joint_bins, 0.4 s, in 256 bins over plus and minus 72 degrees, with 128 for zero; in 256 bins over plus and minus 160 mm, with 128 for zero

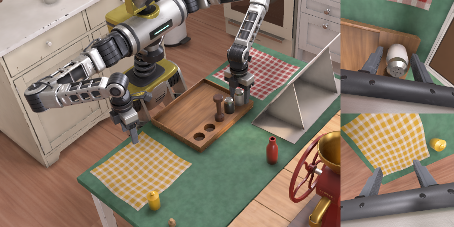R joints 116 90 -101 125 -81 102 -39, 309 -370 208, 1 0 -100, 97 -26 1, 64. L joints 107 33 -126 116 -88 60 -12, 372 126 59, 0 -1 -100, 100 0 0, 58. Torso joints 432. Base. Camera 1312 -1004 1320, -58 47 -67, 71 70 -12

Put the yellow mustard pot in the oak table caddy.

117 114 121 101 121 113 113 149 140 135 132 133 140 136 123 147 128 128 128 128
